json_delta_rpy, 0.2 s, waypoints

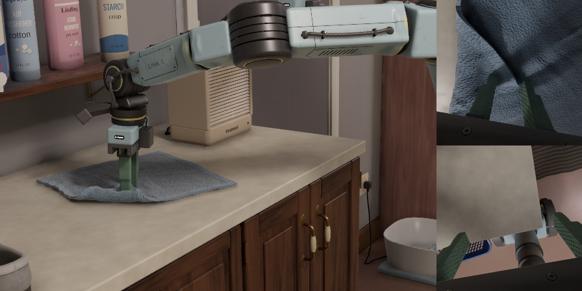R 421 22 1055, 0 0 -100, 0 -100 0, 110. L 515 509 859, 5 3 -100, 44 -90 0, 32. Camera -421 1465 1294, 58 -77 -27, -80 -59 -4

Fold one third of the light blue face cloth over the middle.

{"right": {"position": {"x": 0.1, "y": 0.1, "z": -0.1}}, "left": {"position": {"x": -2.9, "y": 5.6, "z": -1.0}, "rotation": {"roll": 0.0, "pitch": 0.0, "yaw": 0.5}, "grip": 0.19}}
